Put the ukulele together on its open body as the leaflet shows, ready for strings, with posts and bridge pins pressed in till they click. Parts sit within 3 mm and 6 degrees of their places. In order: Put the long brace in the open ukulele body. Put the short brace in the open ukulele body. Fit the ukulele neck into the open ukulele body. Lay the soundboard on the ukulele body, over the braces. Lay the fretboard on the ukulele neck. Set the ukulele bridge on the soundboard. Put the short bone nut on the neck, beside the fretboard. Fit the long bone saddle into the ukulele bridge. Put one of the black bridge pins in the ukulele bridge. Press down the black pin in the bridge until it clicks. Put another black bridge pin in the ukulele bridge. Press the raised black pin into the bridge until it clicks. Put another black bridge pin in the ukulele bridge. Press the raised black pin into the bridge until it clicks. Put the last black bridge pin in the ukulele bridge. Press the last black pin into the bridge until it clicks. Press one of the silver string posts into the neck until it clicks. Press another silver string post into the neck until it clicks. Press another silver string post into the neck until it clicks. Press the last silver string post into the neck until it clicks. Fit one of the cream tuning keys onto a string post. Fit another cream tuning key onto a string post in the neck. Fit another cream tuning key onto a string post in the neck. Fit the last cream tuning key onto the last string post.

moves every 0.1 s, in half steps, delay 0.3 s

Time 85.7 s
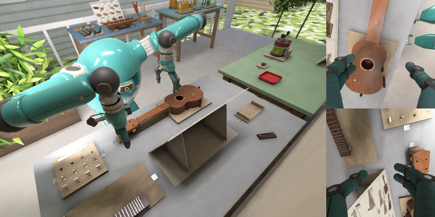C542 R461612333501600501453500588053t500465645i512534647m488534647e390575330 L501619427500600499426501567101t500559645i512442647m488442647e546559487

R490556394498492500500
R490560398498490498500
R493564402498490498500
R494566412498492500500
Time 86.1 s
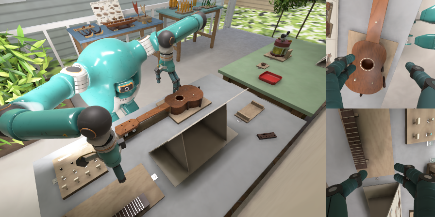C542 R459622309500600501447499585053t500465645i512534647m488534647e388579329 L501619427500600499426501567101t500559645i512442647m488442647e546559487

R494564432498492500500
R496560452
R501546472
R500532486498498500500e508504499
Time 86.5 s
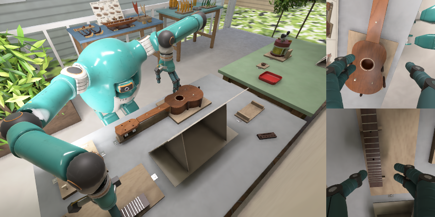C542 R457636289500600501442499581053t500465645i512534647m488534647e393586328 L501619427500600499426501567101t500559645i512442647m488442647e546559487

R500516496e502496500
Re496502500
hold
hold
